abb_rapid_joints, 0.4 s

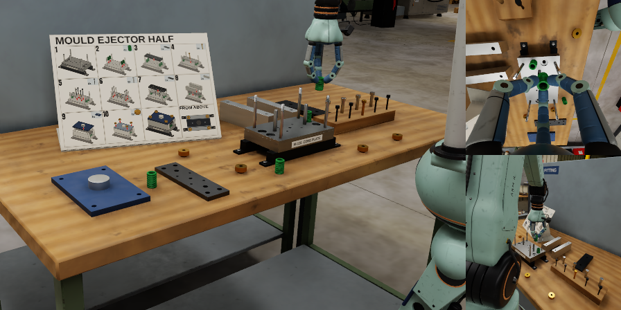R joints -34 7 119 -3 51 -111, 323 214 1086, -1 -1 -100, -84 54 0, 16, tips 0 -17 146, 14 7 146, -13 8 146. Torso joints 318. Base. Camera -606 1267 1380, 72 -60 -35, -63 -78 4
MoveAbsJ [-34.1,6.9,118.9,-3.2,51.2,-111.0], vmax, fine, tool0;
g_MoveTo 16.1;
Set_thumb [0.0,-16.7,145.8];
Set_index [14.2,7.4,146.4];
Set_middle [-13.4,7.6,146.2];
Set_torso [318.2];
Set_base [0.0,0.0,0.0];

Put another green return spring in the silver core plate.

MoveAbsJ [-34.2,9.0,121.2,-3.1,46.8,-111.0], vmax, fine, tool0;
g_MoveTo 1.5;
Set_thumb [0.0,-7.0,141.1];
Set_index [0.2,0.5,139.3];
Set_middle [-0.7,-0.3,138.5];
